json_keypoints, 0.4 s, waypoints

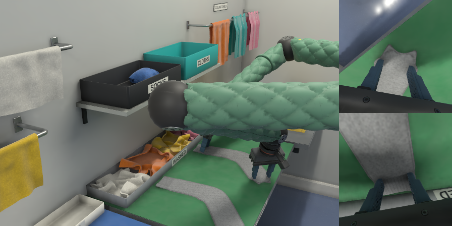R 744 -138 18, 26 0 -96, -5 100 -2, 46. L 462 -12 21, 19 -24 -95, 79 62 0, 46. Base. Camera 206 1148 684, 46 -82 -34, -88 -48 -1
{"right": {"points": [712.9, -137.8, 133.7, 746.3, -170.8, 18.5, 742.7, -104.9, 17.5]}, "left": {"points": [439.3, 16.9, 134.7, 488.2, 8.2, 20.5, 436.1, -32.7, 20.5]}, "base": [0.0, 0.0, 0.000]}

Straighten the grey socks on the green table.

{"right": {"points": [712.7, -138.3, 128.3, 746.1, -171.3, 13.0, 742.5, -105.4, 12.0]}, "left": {"points": [439.8, 17.3, 128.9, 488.5, 8.6, 14.7, 436.5, -32.3, 14.8]}}
